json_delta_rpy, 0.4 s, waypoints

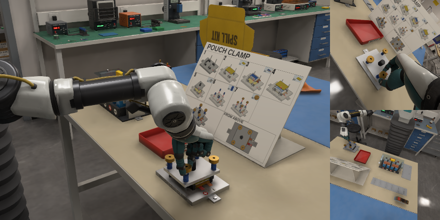R 458 -568 81, 0 0 -100, 91 42 0, 12, tips 15 27 124, 16 63 125, 7 45 63, -10 42 56, -22 41 51. Base. Camera 48 -1098 514, 50 77 -40, 83 -55 -1

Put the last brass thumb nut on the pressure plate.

{"arm": {"position": {"x": 0.1, "y": 0.5, "z": -4.4}, "grip": 0.00, "thumb": {"thumb_x": 0.6, "thumb_y": 7.3, "thumb_z": -1.4}, "index": {"index_x": 0.7, "index_y": -7.6, "index_z": -2.4}, "middle": {"middle_x": 0.0, "middle_y": 0.1, "middle_z": 0.0}, "ring": {"ring_x": -0.1, "ring_y": 0.3, "ring_z": -0.2}, "little": {"little_x": 0.4, "little_y": 0.0, "little_z": 0.0}}}
